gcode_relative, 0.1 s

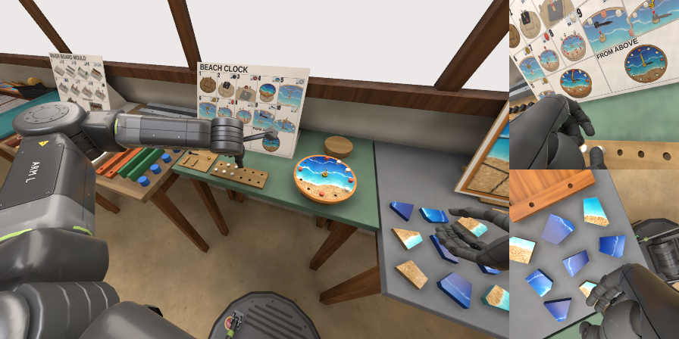R 435 -270 900, 71 34 -61, -55 -26 -79, 20, tips 15 30 125, 21 65 125, 4 65 125, -13 65 121, -27 67 109. L 504 252 839, 4 2 -100, -85 -52 -4, 7, tips 18 -31 106, 18 -63 108, 6 -44 74, -10 -40 66, -21 -39 59. Base. Camera 157 32 1254, 59 29 -75, 37 -93 -6

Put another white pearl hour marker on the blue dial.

T1 G91 G1 X0.0 Y0.0 Z0.0 A0.0 B0.0 C0.0 S20.6
T2 G91 G1 X0.2 Y5.0 Z-3.8
